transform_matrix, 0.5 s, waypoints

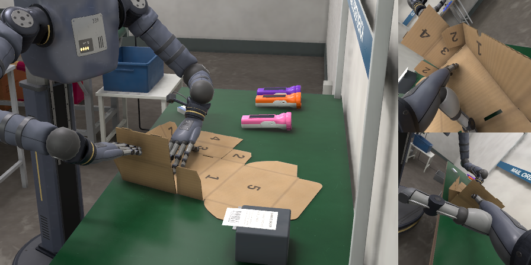R 472 -288 834, -4 30 -95, -11 95 31, 96, tips 122 1 31, 27 143 97, -4 151 104, -18 146 97, -39 123 85. L 458 18 755, 4 -1 -100, -12 99 -2, 96, tips 14 37 105, 25 -139 102, 8 -147 108, -12 -133 109, -36 -120 88. Base. Camera 1456 -1183 1478, -57 73 -37, 79 61 -1
right matrix: -0.993 -0.112 -0.039 0.472 -0.119 0.945 0.303 -0.288 0.002 0.306 -0.952 0.834; gripper: 0.096; thumb: 0.122 0.001 0.031; index: 0.027 0.143 0.097; middle: -0.004 0.151 0.104; ring: -0.018 0.146 0.097; little: -0.039 0.123 0.085
left matrix: -0.992 -0.120 0.045 0.458 -0.121 0.993 -0.012 0.018 -0.043 -0.017 -0.999 0.755; gripper: 0.096; thumb: 0.014 0.037 0.105; index: 0.025 -0.139 0.102; middle: 0.008 -0.147 0.108; ring: -0.012 -0.133 0.109; little: -0.036 -0.120 0.088
base: 0.000 0.000 0.000

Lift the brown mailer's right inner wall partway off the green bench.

right matrix: -0.993 -0.116 -0.009 0.479 -0.116 0.993 -0.003 -0.342 0.010 -0.002 -1.000 0.910; thumb: 0.122 0.001 0.032; middle: 0.007 0.153 0.102; ring: -0.019 0.149 0.092
left matrix: -0.993 -0.114 0.032 0.455 -0.114 0.993 -0.016 0.021 -0.030 -0.020 -0.999 0.744; thumb: 0.015 0.036 0.106; index: 0.026 -0.139 0.103; middle: 0.012 -0.140 0.114; ring: -0.013 -0.130 0.111
base: 0.000 0.000 -0.001
